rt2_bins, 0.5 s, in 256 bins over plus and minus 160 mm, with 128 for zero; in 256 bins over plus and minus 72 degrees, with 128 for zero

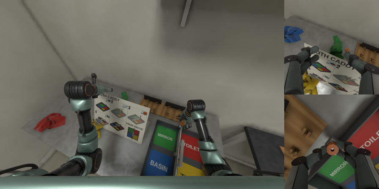R 435 -302 880, 0 0 -100, -94 -35 0, 19, tips 0 -18 145, 12 18 146, -12 19 146. L 545 238 1127, 69 0 -72, 0 -100 0, 59, tips 0 39 146, 12 -38 147, -12 -38 147. Base. Head 0 49. Camera 131 -1 1555, 66 0 -75, 0 -100 0

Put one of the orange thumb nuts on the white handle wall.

0 128 128 128 128 128 128 190 128 117 130 128 138 129 128 138 129 128 128 128 128 128 128 134 128 128 128 128 128 128 128 128 128 128 128 128 128 128
